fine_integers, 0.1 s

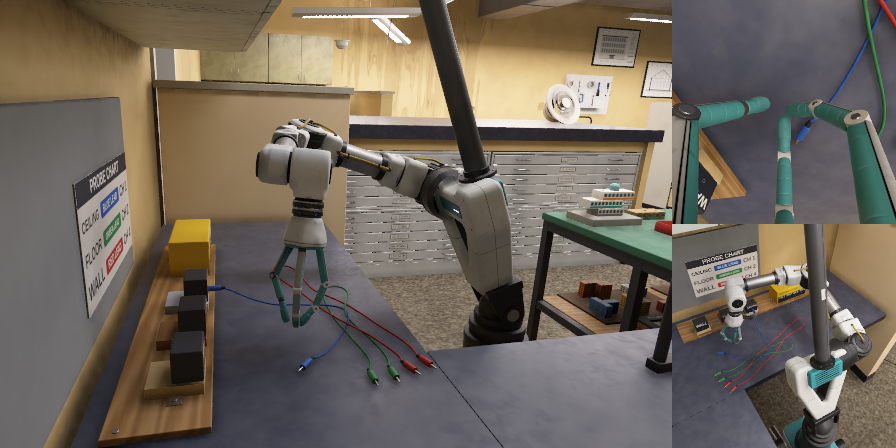R 547 204 799, 10 16 -98, -74 67 3, 15, tips 0 -24 199, 7 4 199, -8 5 199. Base. Camera 624 1034 1223, -17 -95 -26, -99 16 3
54742,20401,79892,-12079,27304,1546,1485,0,-2449,19915,697,408,19920,-763,461,19918,0,0,0

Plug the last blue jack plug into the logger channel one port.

52670,25274,78498,-14101,26404,1727,1488,0,-2454,19911,793,469,19937,-743,448,19908,-9,-6,1
